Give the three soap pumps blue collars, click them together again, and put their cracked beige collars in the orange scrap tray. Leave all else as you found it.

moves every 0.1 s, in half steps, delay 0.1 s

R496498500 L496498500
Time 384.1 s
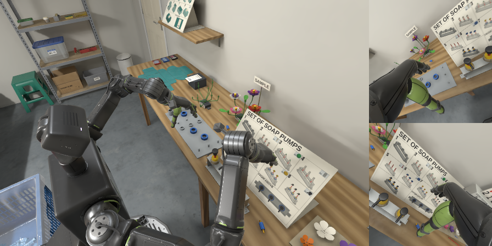C540 R543645355500600499584501554096t515488623i521606624m504606625r487607622l472604602e503638283 L485641422500600500416500446096t515512623i521394624m504394625r487393622l472396602e410613460

B505497496
B516491486
R504498500 L504500500 B529484474
B536479468
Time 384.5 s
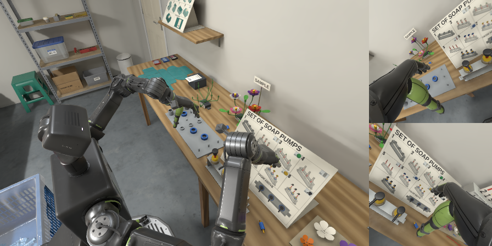C540 R547644352500600499586500551096t515488623i521606624m504606625r487607622l472604602e505638282 L490640420501600500415501448096t515512623i521394624m504394625r487393622l472396602e416613460

B535480470
B525486479
hold
hold
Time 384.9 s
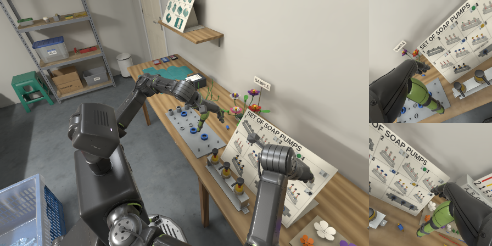C540 R565647340498600499589502545096t515488623i521606624m504606625r487607622l472604602e514638273 L514642412499600500411499455096t515512623i521394624m504394625r487393622l472396602e441613458

hold
R498498502
hold
hold
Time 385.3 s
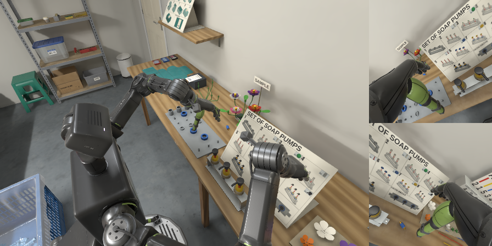C540 R560644340500600499589500545096t515488623i521606624m504606625r487607622l472604602e514638273 L509640413501600500411501455096t515512623i521394624m504394625r487393622l472396602e440613458

hold
hold
hold
hold
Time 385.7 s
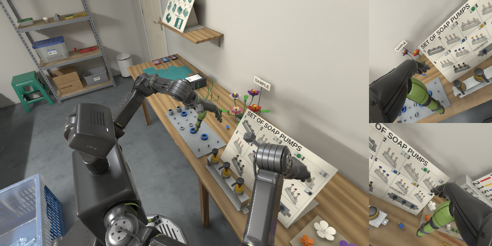C540 R562645340499600499589501545096t515488623i521606624m504606625r487607622l472604602e514638273 L511641413500600500411500455096t515512623i521394624m504394625r487393622l472396602e441613458

hold
Lr500504501
Li501500500m501500500r500524499l501512505
Li502500500m502500500r501558481l504543504
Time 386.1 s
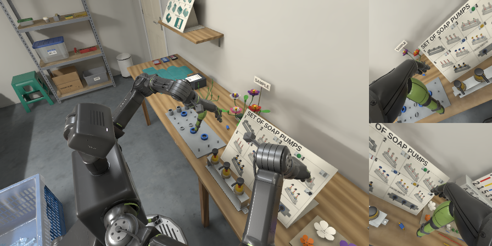C540 R562645340499600499589501545096t515488623i521606624m504606625r487607622l472604602e514638273 L511641413500600500411500455096t515512623i521394624m504394625r488396622l472396602e441613458

Lr502560455l507563481
Li502500500r503539449l506551456
Ll503523456
Lr501501488
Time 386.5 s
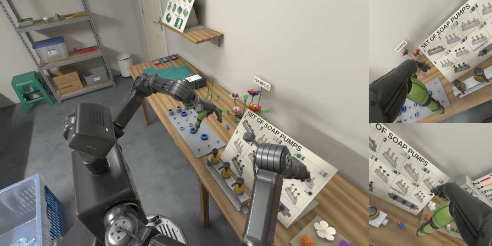C540 R562645340499600499589501545096t515488623i521606624m504606625r487607622l472604602e514638273 L511641413500600500411500455096t515512623i523395624m506394625r490460575l479462576e441613458

Ll500499494
L498494500t500492501i500511501m500508500r500499496l500499497
L498480500500502500500t500488501i500515501m500512500
L498472500500506500500t500486501i500513500m500512500
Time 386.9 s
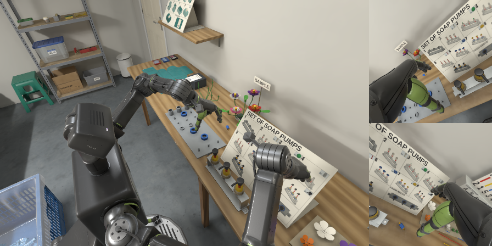C540 R562645340499600499589501545096t515488623i521606624m504606625r487607622l472604602e514638273 L511640413500600500411500455093t515508624i524401626m506398625r490460568l478461561e441613458

L500482498500514500500t500488500i500511500m500512500
L502498494500522500500t500487500i500511500m500512500
L505516492500530500500t500489500i500506500m500512500
L505526490498536498500t500495500i500505500m500505500
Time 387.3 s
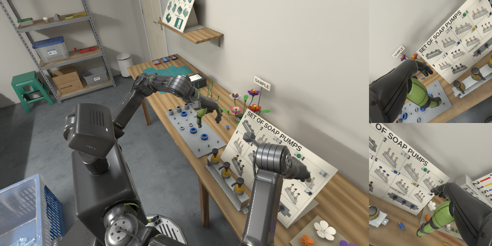C540 R562645340499600499589501545096t515488623i521606624m504606625r487607622l472604602e514638273 L512638412499600500406500466061t515492624i524417625m506414625r490459566l478461560e441613458

L505528490498538498500t500501500i500501500
L505526490500538498500t500490499i500507499m500504499r500500499l501500499
L505528490500538500500t500499500i500501500m500501500r500501500
L505530490498536500500t501487499i499506500m500507499r500500499l500500498
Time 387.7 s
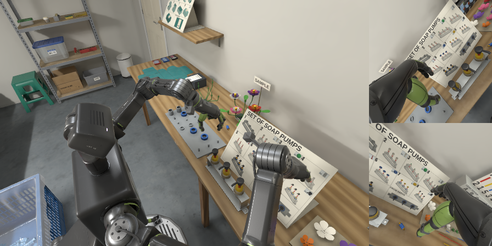C540 R562645340499600499589501545096t515488623i521606624m504606625r487607622l472604602e514638273 L513644409500600501400500494049t515485624i524422625m506419625r490460565l479461559e441620462

L507528490498536500500t500503500i500498500m501500500r500500501l500500501e501530512
L505528490500536500500i500498500l500500501e501528510
L505528490500536500500e503530508
L505528490498536500500e506532506
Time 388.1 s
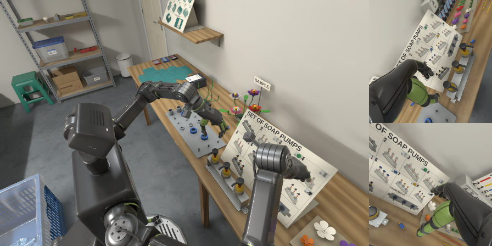C540 R562645340499600499589501545096t515488623i521606624m504606625r487607622l472604602e514638273 L515651407500600500402500521049t515485624i524421625m507420625r490460566l479461560e441627464

L507530490498538500500
L507530490500536498500
L505532492500532498500
L502534494500524500500
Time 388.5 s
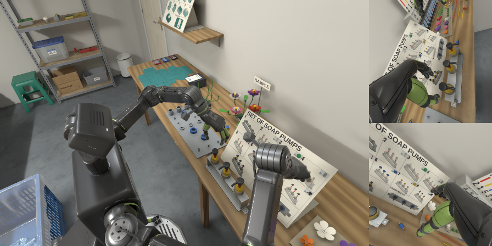C540 R562645340499600499589501545096t515488623i521606624m504606625r487607622l472604602e514638273 L517658405500600500412500547051t515486624i524420625m507420625r490460566l479461560e443634465

L500534496498514500500
L498530498500506500500
L496518500500502500500
L496508500
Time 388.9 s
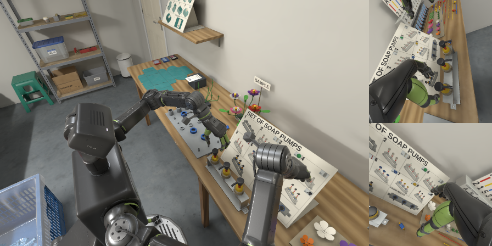C540 R562645340499600499589501545096t515488623i521606624m504606625r487607622l472604602e514638273 L518665404500600500416500555051t515486624i524420625m507420625r490460566l479461560e444639465

hold
hold
L498498502
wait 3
L496496502
hold
L496496502
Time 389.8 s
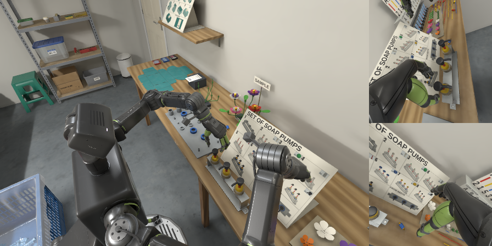C540 R562645340499600499589501545096t515488623i521606624m504606625r487607622l472604602e514638273 L518666404500600500417500555051t515486624i524420625m507420625r490460566l479461560e444640466

hold
hold
L496488500
L498484500
L500510498
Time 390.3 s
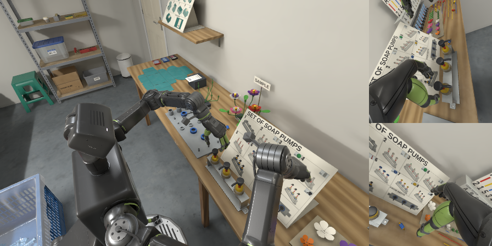C540 R562645340499600499589501545096t515488623i521606624m504606625r487607622l472604602e514638273 L517665404500600500417500555051t515486624i524420625m507420625r490460566l479461560e444640466

L500542498
L498562500e495530508
L498566502e491528509
L498566502
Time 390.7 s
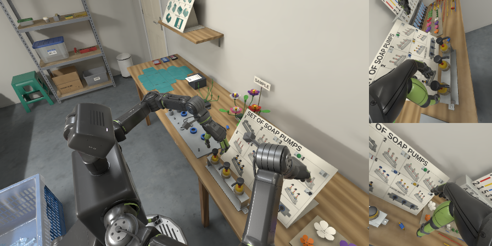C540 R562645340499600499589501545096t515488623i521606624m504606625r487607622l472604602e514638273 L518672404500600500417500555051t515486624i524420625m507420625r490460566l479461560e444643466

L496564500
L496552500
L498540500
L498524502
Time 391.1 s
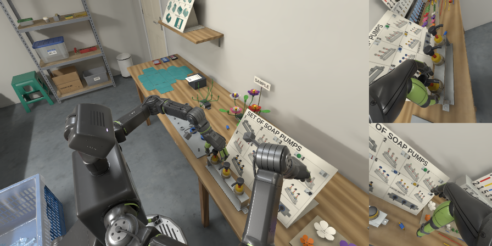C540 R562645340499600499589501545096t515488623i521606624m504606625r487607622l472604602e514638273 L518686404500600500417500555051t515486624i524420625m507420625r490460566l479461560e443650468

L498512502
hold
hold
hold
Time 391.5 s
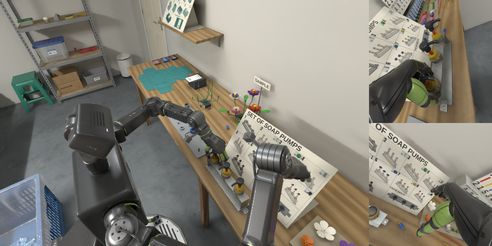C540 R562645340499600499589501545096t515488623i521606624m504606625r487607622l472604602e514638273 L518690404500600500417500555051t515486624i524420625m507420625r490460566l479461560e442652468

Lt500496500i500502500m499501500
L498500502t501484498i499507499m499507499r500500498l500500498
Lt500494500i500503500m500502500r500500499l500500499
Lt501483497i499509499m500509498r500500498l500500498
Lt499505501i501499501m500499501r500500501l500500501
Lt499504501i501502501m500510501
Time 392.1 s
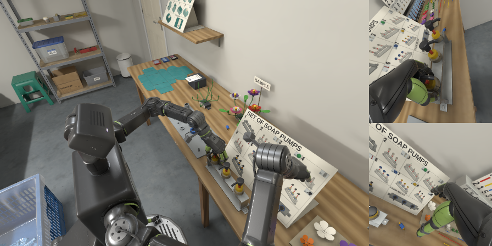C540 R562645340499600499589501545096t515488623i521606624m504606625r487607622l472604602e514638273 L518690404500600500417500555038t516478624i523425625m506425624r490460565l479461559e442652468

Lt500495500i500503500m500501501
Lt502476494i499512497m500509497r500500498l500500498
Lt503463487i498517495m499513494r500500497l501500497
Lt502472492i499513497m500512496
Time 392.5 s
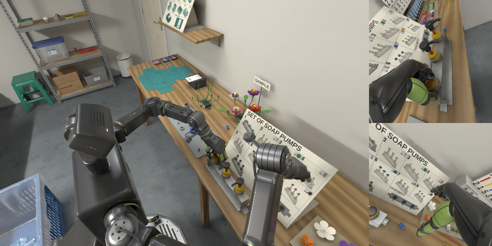C540 R562645340499600499589501545096t515488623i521606624m504606625r487607622l472604602e514638273 L518690404500600500417500555035t515478624i524427625m506428625r490460566l478461559e442652468

Lt502472492i498515497m500513496r500500497l501499497
L498494500496500496500t503472491m500514496r500500497
L496488502493500487500t503470490l500500498
L494482502491500485500i498516496m500514495r500500497l500500498
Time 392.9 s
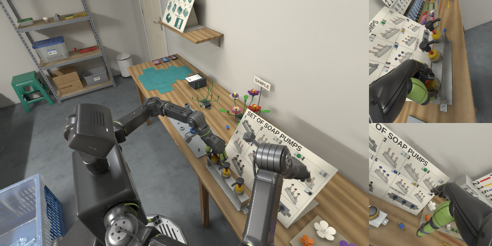C540 R562645340499600499589501545096t515488623i521606624m504606625r487607622l472604602e514638273 L518690404501600499417501555034t515477624i524428625m506429625r491460561l479460555e442652468

L496472500t504466487i498518495m500517493l500500498
L498466500502500502500t504467488m500516494r500499497l500499498
L502464498507500513500t503470490i498516496m499514495l500499498
L502460498509500513500t503472491i498515496m499513495r499499498
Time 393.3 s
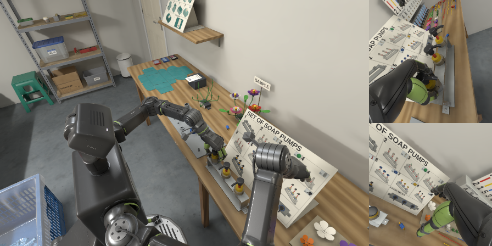C540 R562645340499600499589501545096t515488623i521606624m504606625r487607622l472604602e514638273 L517685404506600496417507555033t515477624i524428625m507429625r491460558l479460553e440652470

L498458500t503475493i498513497m499512496r499499499l500499499
L494452506t503477493i498512497m500511496l500499499
L491442509t502479494i498511497m500510496r500498499e498470500
L486448527500494500500m500509497e485472509
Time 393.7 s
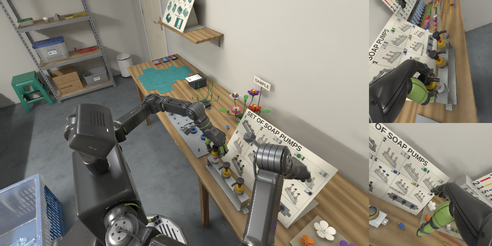C540 R562645340499600499589501545096t515488623i521606624m504606625r487607622l472604602e514638273 L518676404500600500417500555034t515477624i524428625m506429625r490459557l478458551e443646467

L477472551500488500500m500510497e462486526
L465500572500484502500t502474492i498514497m500512496e445504536
L460518584500482500500t503472491i498515496m500513495e435514540
L458528589500480500500t503471490i498516496m500514495e425520541
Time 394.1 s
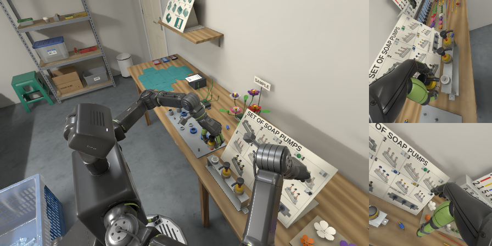C540 R562645340499600499589501545096t515488623i521606624m504606625r487607622l472604602e514638273 L513670414500600500413500549034t515477624i524427625m506428625r490457556l478458551e436642472

L456534589500480500500e421520537
L458532589500480500500t503470490
L458532589500480500500
L460538584500482500500
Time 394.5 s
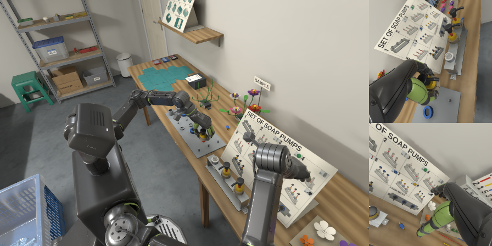C540 R562645340499600499589501545096t515488623i521606624m504606625r487607622l472604602e514638273 L504677433500600500406500535033t515477624i524427625m506429625r490457556l478458551e419647480

L467552570500486502500t502471491
L477554549500490502500
L488544523500494500500t502473492i498515497m500513496
L496528506
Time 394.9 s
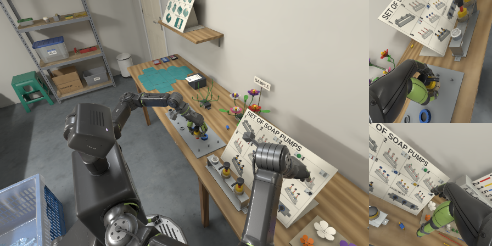C540 R562645340499600499589501545096t515488623i521606624m504606625r487607622l472604602e514638273 L498687448500600499403500525033t515477624i524428625m506429625r490457556l478458551e406652483

L498514500
L498504500t502474492i499514497m500512496
Lt502475493i499513497m500511497
Lt502476493
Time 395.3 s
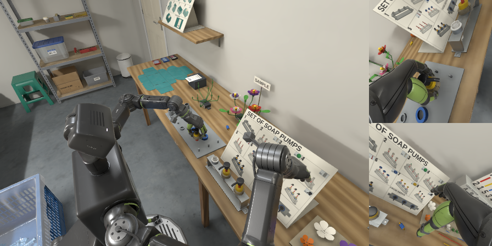C540 R562645340499600499589501545096t515488623i521606624m504606625r487607622l472604602e514638273 L497692449500600499403500524034t515477624i524428625m506429625r490457556l478458551e404653483

hold
hold
Lt503477493i498512497m500511496
hold
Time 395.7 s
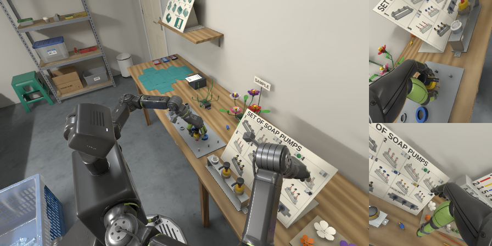C540 R562645340499600499589501545096t515488623i521606624m504606625r487607622l472604602e514638273 L497692449500600500403500524034t514477624i524428625m506428625r490457556l478458551e404653483

L500498498
Lt503475493i498513497m500512496
L498498498t503473492i498514497
hold
hold
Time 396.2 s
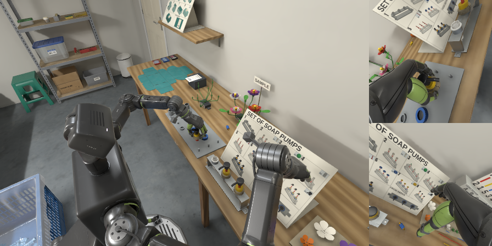C540 R562645340499600499589501545096t515488623i521606624m504606625r487607622l472604602e514638273 L497692449500600500403500524034t515477624i524428625m506428625r490457556l478458551e404653483

L498514500
L496530502
L496546502
L496552502e494512500
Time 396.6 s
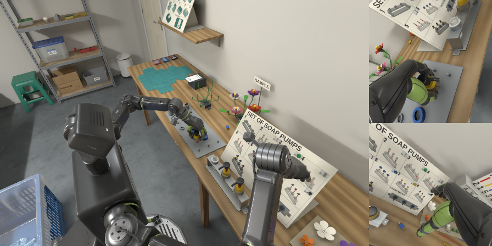C540 R562645340499600499589501545096t515488623i521606624m504606625r487607622l472604602e514638273 L497696449500600500403500524034t515477624i524428625m506428625r490457556l478458551e404655483

L496544502
L498530500
L498522500
L498514500
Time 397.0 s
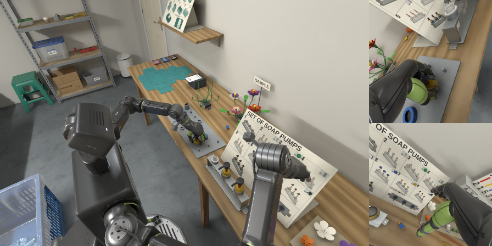C540 R562645340499600499589501545096t515488623i521606624m504606625r487607622l472604602e514638273 L497705449500600499403500524034t515477624i524428625m506428625r490457556l478458551e403657483

L498508500
L498508500
hold
hold
L498502500t501486497i499507498m500506498
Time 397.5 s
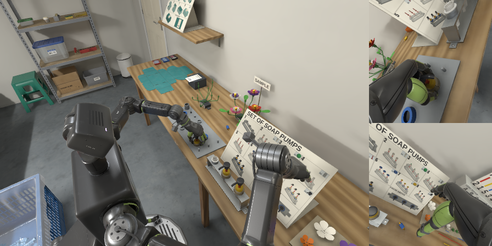C540 R562645340499600499589501545096t515488623i521606624m504606625r487607622l472604602e514638273 L497706449500600500403500524034t515477624i524428625m506429625r490457556l478458551e403658483

L498498500t499500500i500500501m500501500
Lt500502500i500498500m500498500
L498494498t500504500i500496500m500496500
L498482498t501508500i500491500m500491500r500501502l500501501
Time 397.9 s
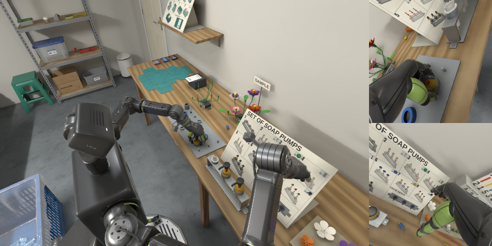C540 R562645340499600499589501545096t515488623i521606624m504606625r487607622l472604602e514638273 L497706449500600500403500524038t514480624i524426626m506427625r490457556l478458551e403658483

L500462502i500492500r500503503l501503503
L507442511500504500500t500505500i500497500m500496500r500502506l500501504
L518430523500508500500r500501504l500501503
L537440541500514500500r500500503l500499504
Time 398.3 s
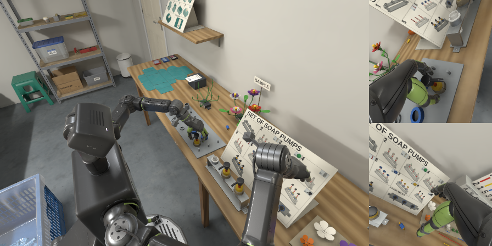C540 R562645340499600499589501545096t515488623i521606624m504606625r487607622l472604602e514638273 L498699450500600500403500525052t515486624i524418626m506419625r490460559l478460553e404656483

L550464558500518500500i500501500m501501500r500500502l501501504
L546500555500516500500r500500502l501501504
L535526540502512498500r500500502
L519534521502506498500r500500502e518510495
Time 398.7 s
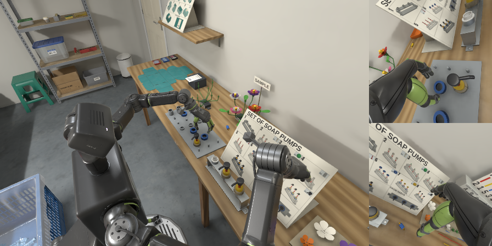C540 R562645340499600499589501545096t515488623i521606624m504606625r487607622l472604602e514638273 L508693462499600499407500536052t515487624i524420626m507420625r490460563l479461559e412654482

L505528508r500500502e504506498
L498518502r500500502
L498510500500500500500
hold
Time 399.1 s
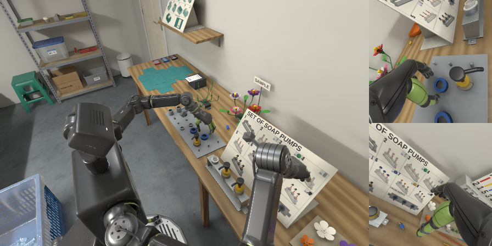C540 R562645340499600499589501545096t515488623i521606624m504606625r487607622l472604602e514638273 L509698464500600500408500538051t515487624i524420626m507420625r490460566l479461559e414656481

hold
hold
hold
L493506489
L489514481
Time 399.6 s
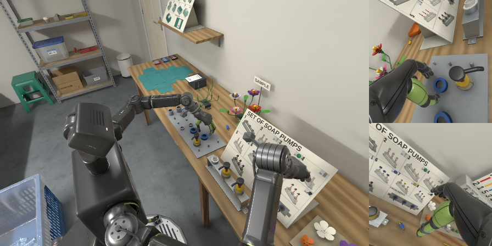C540 R562645340499600499589501545096t515488623i521606624m504606625r487607622l472604602e514638273 L510699464500600500408500538051t515487624i524420626m507420625r490460566l479461559e414656481

L491520485
L494520496
L498520500
L498516500
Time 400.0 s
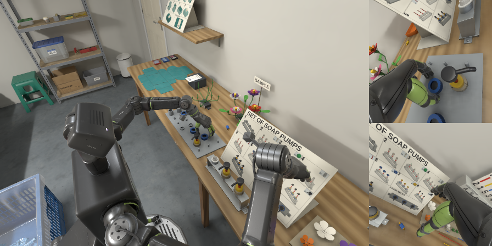C540 R562645340499600499589501545096t515488623i521606624m504606625r487607622l472604602e514638273 L508703461500600500408500538051t515487624i524420626m507420625r490460566l479461559e413658481

L498510500
L498504500
hold
hold
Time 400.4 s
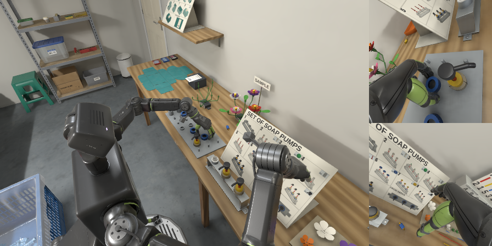C540 R562645340499600499589501545096t515488623i521606624m504606625r487607622l472604602e514638273 L508706461500600500408500538051t515487624i524420626m507420625r490460566l479461559e413659481

Lt500496500i500504500m500503500
Lt500494500i500503500r500500499
Lt500496500i500503500r499500500
Lt500493499i500504499m500504499r500500499
Lt500497500i500505500m500504500r500500501
Lt500491500i500505500m500510500
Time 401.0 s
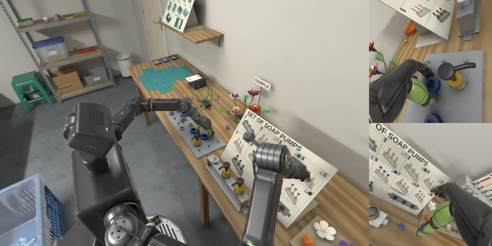C540 R562645340499600499589501545096t515488623i521606624m504606625r487607622l472604602e514638273 L508706461500600500408500538042t515481624i524424625m507424625r490460566l479461559e413659481

Lt500502500i500504500m500504500
Lt500497500i500502500m499500500
Lt501488497i499505499m499503498r500500497l500500498
Lt502478495i499508498m500507498
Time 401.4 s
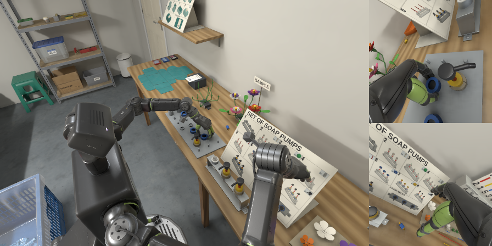C540 R562645340499600499589501545096t515488623i521606624m504606625r487607622l472604602e514638273 L508706461500600500408500538038t515481625i524428626m507428625r490460566l479461559e413659481

L498496498t502477494i499510497m500509497r500500497l501500497
L498482498t502478494i499513497m500511497r500500497l501499497
L498462498r500500497
L499434490500502500500r500500497l500500498
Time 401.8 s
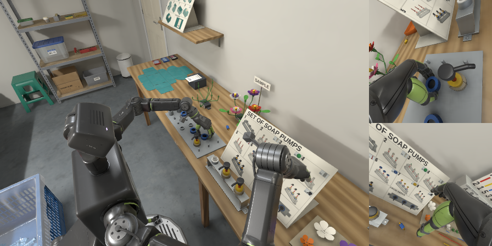C540 R562645340499600499589501545096t515488623i521606624m504606625r487607622l472604602e514638273 L508704461500600500408500538034t515477624i524428625m506428625r490460563l479461556e413659481

L501412478r500500497l500500498
L505408458500504500500e520462497
L508416440500506500500r500499497l500499498e530460494
L511432423500508500500
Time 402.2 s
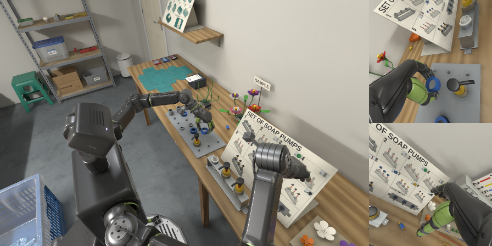C540 R562645340499600499589501545096t515488623i521606624m504606625r487607622l472604602e514638273 L509688456500600500408500540034t515477624i524428625m506428625r490460559l479460554e415653481

L514448411500510500500
L515464403500510500500t502478494r499499499l500499499
L515472401500510500500
L515476399500510500500e552480475
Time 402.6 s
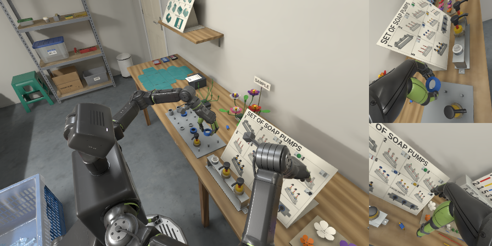C540 R562645340499600499589501545096t515488623i521606624m504606625r487607622l472604602e514638273 L512677441500600500411500545034t515477624i524428625m506428625r490459557l479459552e424647478

L515476399498510500500r500499499l500499499
L515482399498510500500
L512490405500508500500
L509512424500506498500
